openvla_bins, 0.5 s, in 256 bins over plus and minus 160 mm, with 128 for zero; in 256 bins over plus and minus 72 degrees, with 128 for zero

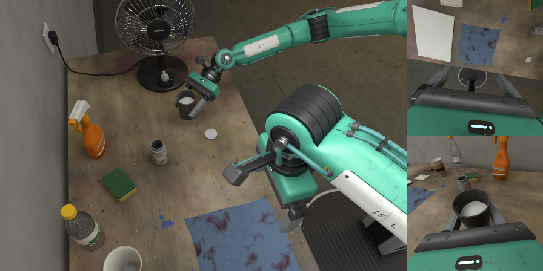R -63 -90 1045, -61 79 -7, -74 -54 40, 61. L 123 105 555, 0 59 81, -26 -78 57, 110. Camera 1789, 0 -59 -81

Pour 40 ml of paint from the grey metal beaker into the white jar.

113 176 82 146 151 126 118 127 129 128 128 128 128 255
